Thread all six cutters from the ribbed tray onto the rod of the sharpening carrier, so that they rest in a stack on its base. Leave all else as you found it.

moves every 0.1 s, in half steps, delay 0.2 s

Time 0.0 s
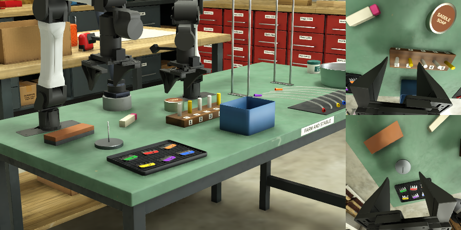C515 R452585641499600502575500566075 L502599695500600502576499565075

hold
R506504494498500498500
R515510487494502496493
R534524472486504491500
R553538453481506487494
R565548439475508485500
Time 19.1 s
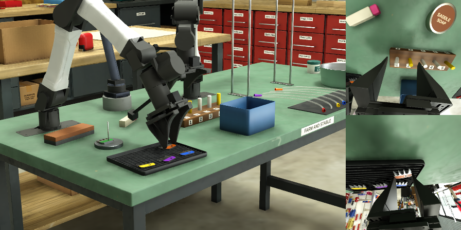C515 R499620620544584469552504585041 L502599695500600502576499565075

R447430511498510498500
R427426516498514496500
R413434521498518498500
R400452527500522500500
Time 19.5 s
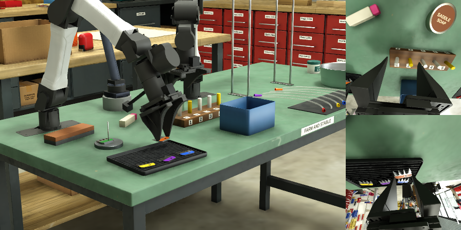C515 R493612621542585469555504584041 L502599695500600502576499565075

R396466528500522500500
R396476528500520500500
R405482525500514500500
R419494522500508498500
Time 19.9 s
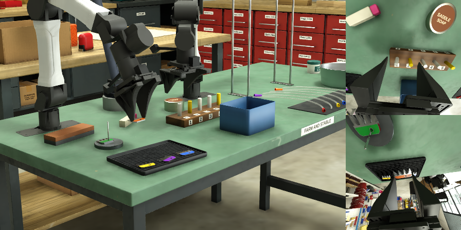C515 R477602625539584463564504577041 L502599695500600502576499565075

R431506516498504498500
R453514512
R476514505
R492508500
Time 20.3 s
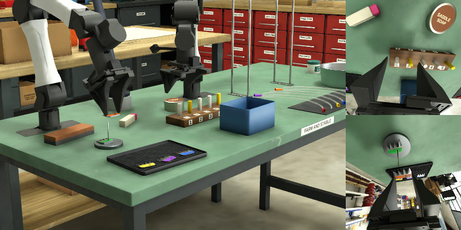C515 R458600630536584460571503571041 L502599695500600502576499565075

hold
R500498500
hold
R500500500500500500500
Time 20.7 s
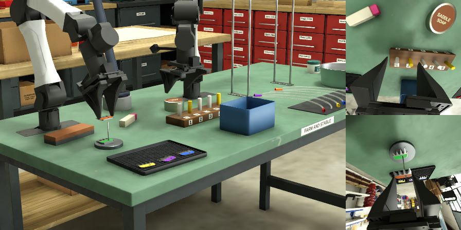C515 R455602631536584460571504571041 L502599695500600502576499565075

R498504500
R494508500
R496512502
R498514500
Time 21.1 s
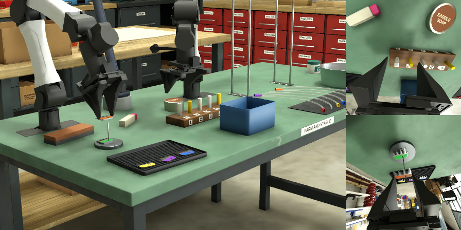C515 R454602631536584459571504571041 L502599695500600502576499565075

R500514498
R502512498
R500510500
hold
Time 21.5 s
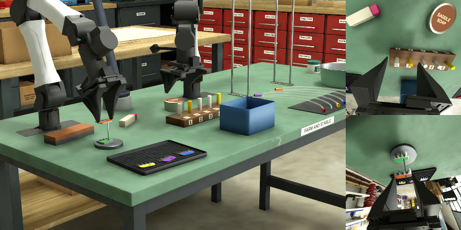C515 R454605631536584459571504571041 L502599695500600502576499565075

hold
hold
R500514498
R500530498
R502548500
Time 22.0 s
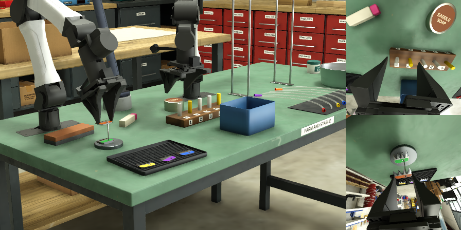C515 R454606631536584459571504571041 L502599695500600502576499565075

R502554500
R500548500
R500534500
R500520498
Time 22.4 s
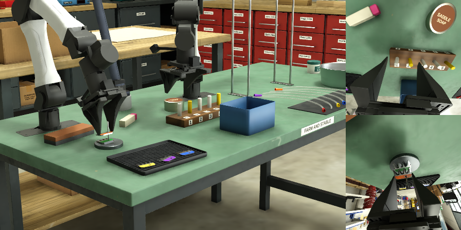C515 R454615631536584460571504571041 L502599695500600502576499565075

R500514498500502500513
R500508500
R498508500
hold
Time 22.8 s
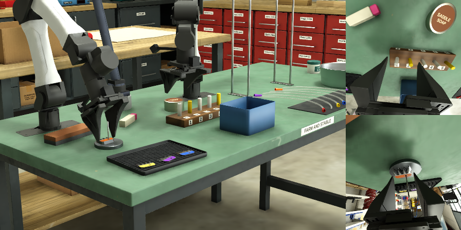C515 R454617631536584459571504571049 L502599695500600502576499565075

hold
R500504500500500500500
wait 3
R502488498
R506472492500498500500
R523452475500496500500
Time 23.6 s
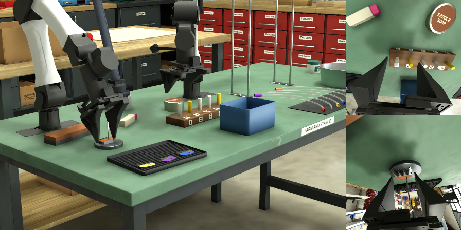C515 R454618631536584459571504570054 L502599695500600502576499565075

R542442460500494500500
R563456445500492500500
R573482438500490500500
R578500432502488502500
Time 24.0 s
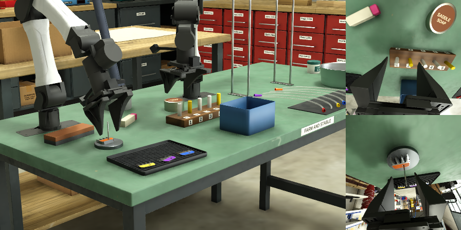C515 R458611627537584460569504572054 L502599695500600502576499565075

R582502428502488502500
R586500429502488502500
R582502434502488502500
R578512436502488502500
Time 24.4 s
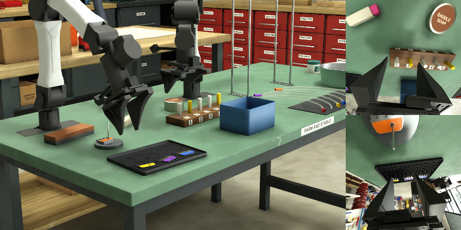C515 R474608614540584463564504577054 L502599695500600502576499565075

R571522440502488502500
R561530449502490502500
R550532461502492502500
R531526474
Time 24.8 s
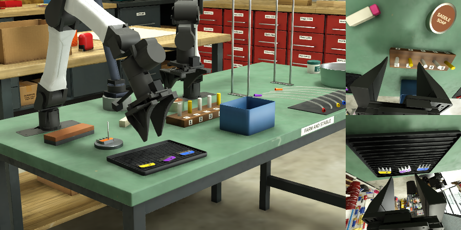C515 R489609600542584466557504582054 L502599695500600502576499565075

R521518483502496502500
R510510493
hold
hold
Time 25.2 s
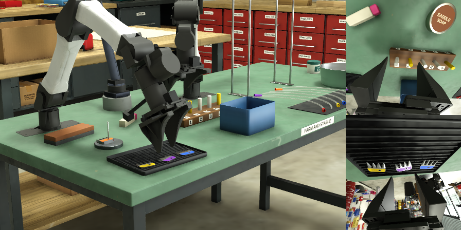C515 R497614594543585468555504584054 L502599695500600502576499565075

hold
R504516506
R507526512502498502500
R503530510
R502528506
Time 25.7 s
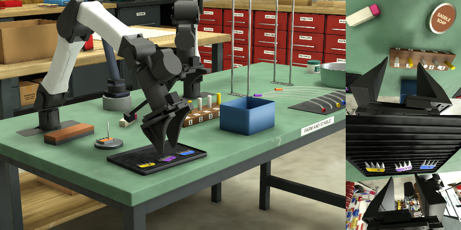C515 R498615594543585468554504584054 L502599695500600502576499565075

R500524504
R500518502
hold
hold
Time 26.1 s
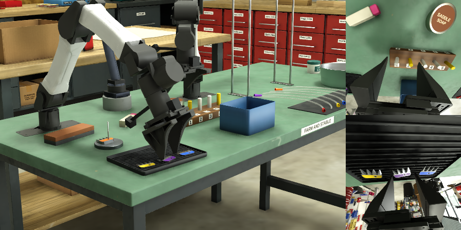C515 R498619595543585469553504585054 L502599695500600502576499565075

R500506502500498500478
hold
hold
R500508504
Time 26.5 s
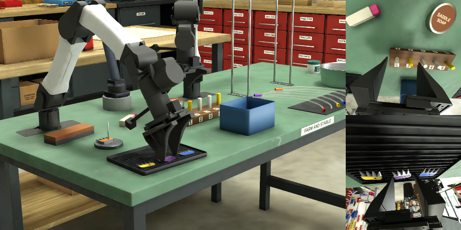C515 R498620595543585469553504585041 L502599695500600502576499565075

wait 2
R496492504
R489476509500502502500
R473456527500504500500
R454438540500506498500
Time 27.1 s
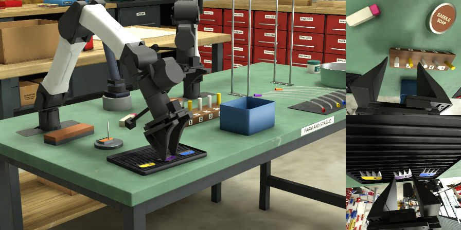C515 R498619596543585469553504585041 L502599695500600502576499565075

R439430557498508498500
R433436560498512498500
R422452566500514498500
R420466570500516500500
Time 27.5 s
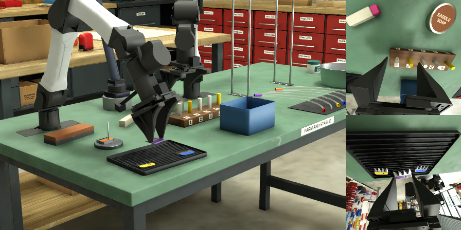C515 R490610603542585468556504583041 L502599695500600502576499565075

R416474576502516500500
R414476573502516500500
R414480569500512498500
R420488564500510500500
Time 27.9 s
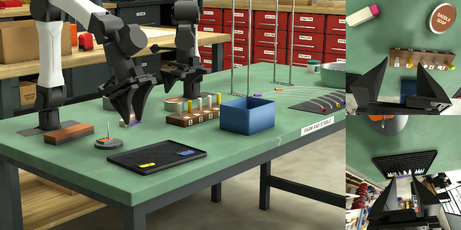C515 R473601618538585464565503576041 L502599695500600502576499565075

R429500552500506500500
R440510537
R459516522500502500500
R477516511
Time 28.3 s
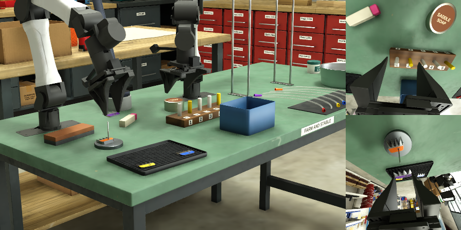C515 R458599629536585461570503572041 L502599695500600502576499565075

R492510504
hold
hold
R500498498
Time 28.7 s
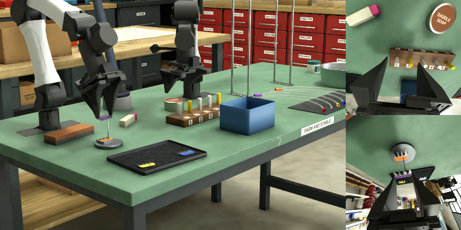C515 R454602631536585462570503571041 L502599695500600502576499565075

R500498498498500498500
R502498500496498496500
R504498500494498494500
R502498498490498491500
R502498498489500489500
R504500500489500489500
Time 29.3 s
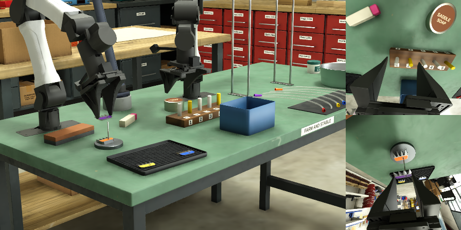C515 R454602632537584461570503572041 L502599695500600502576499565075

hold
R504500498496498496500
R502498498
hold
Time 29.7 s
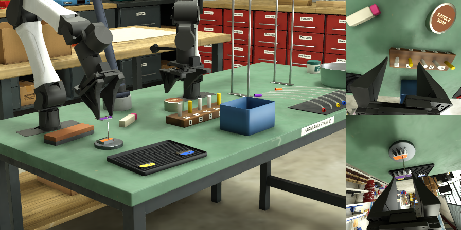C515 R454602632542579456570503572041 L502599695500600502576499565075

hold
R496502498498502500500
R494506496498504500500
R496510496
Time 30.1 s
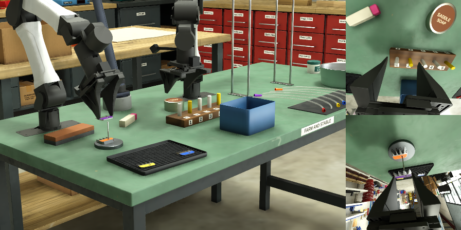C515 R454602631543579455569503572041 L502599695500600502576499565075

R498512496
R500514498
R500516498
R498514500
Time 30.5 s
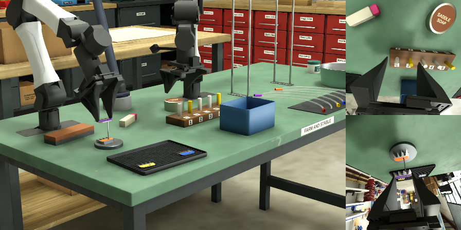C515 R453604631542578454570504571041 L502599695500600502576499565075

R498508500
hold
hold
R498514498
R498526498
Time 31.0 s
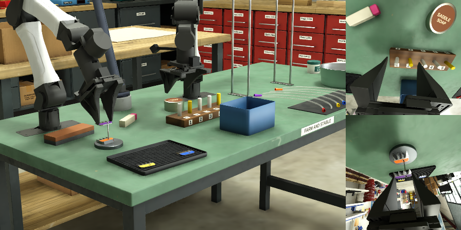C515 R454605631542578454570504571041 L502599695500600502576499565075

R498542498
R498550496500500500500
R498544498
R498530498
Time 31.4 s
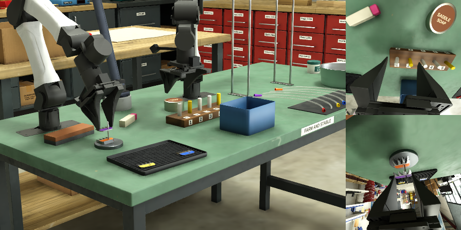C515 R454611631542578454570503571041 L502599695500600502576499565075

R498516498
R498512498500500500513
R498508498
hold
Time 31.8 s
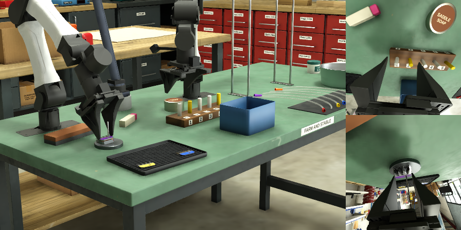C515 R454616631543578455570503571045 L502599695500600502576499565075

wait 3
R500490496500502502500
R505476490
R516458471500504502500
R531452454502506502500
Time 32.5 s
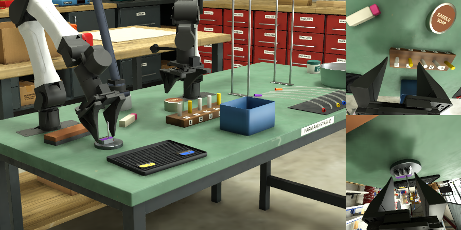C515 R454616631542578455570503571054 L502599695500600502576499565075

R544462430504508502500
R551482417504510504500
R553496411506512504500
R553502411506512504500
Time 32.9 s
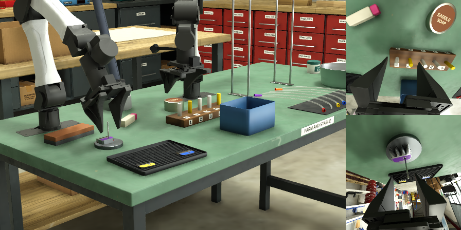C515 R459608622540579454573503569054 L502599695500600502576499565075

R555506413506514506500
R557510413508514506500
R554518419508512504500
R550524425506510504500
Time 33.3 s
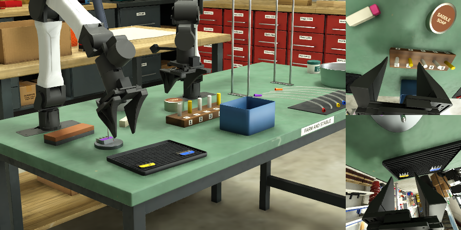C515 R470608605535581453578503563054 L502599695500600502576499565075

R540530436506510506500
R529530447
R518524465504506502500
R511518477
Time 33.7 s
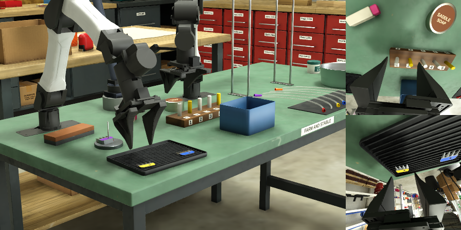C515 R481611589529584454582503557054 L502599695500600502576499565075

R505510486502502502500
hold
hold
hold
